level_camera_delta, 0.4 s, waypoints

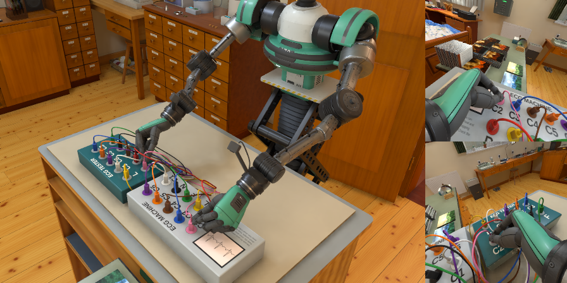R -197 694 958, -6 67 -74, -100 -1 6, 0, tips 19 40 126, 17 52 126, 6 44 69, -10 41 61, -21 40 55. L -28 685 679, -73 66 15, 22 2 98, 0, tips 20 -40 124, 17 -48 125, 7 -45 63, -10 -43 57, -22 -42 51. Camera 1613, 1 55 83, 100 -2 0

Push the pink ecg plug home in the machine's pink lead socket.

R502515504502500499501t497511496i502492497m500500500r500500500l501500500 L502514504501501498500t497484494i503514494m500500500r500500499l500500500
